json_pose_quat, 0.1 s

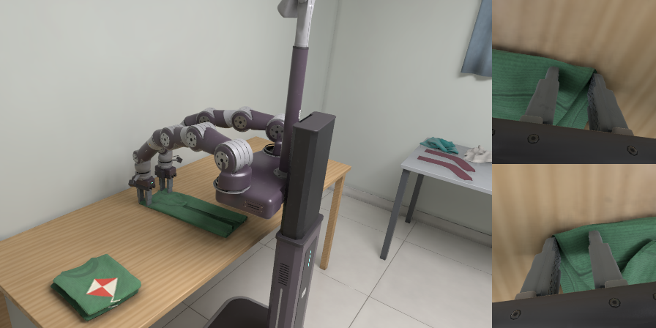R 578 -74 16, -2 0 -100, -100 0 2, 34. L 580 73 16, -3 0 -100, 100 1 -3, 34. Base. Camera -519 1217 920, 42 -81 -41, -87 -49 7
{"right": {"position": [0.578, -0.074, 0.016], "rotation": [0.007, 0.709, -0.705, -0.008], "gripper": 0.034}, "left": {"position": [0.580, 0.073, 0.016], "rotation": [0.011, -0.705, -0.709, 0.008], "gripper": 0.034}, "base": [0.000, 0.000, 0.000]}

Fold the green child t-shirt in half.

{"right": {"position": [0.575, -0.075, 0.014], "rotation": [0.008, 0.709, -0.705, -0.008], "gripper": 0.028}, "left": {"position": [0.577, 0.074, 0.013], "gripper": 0.029}}
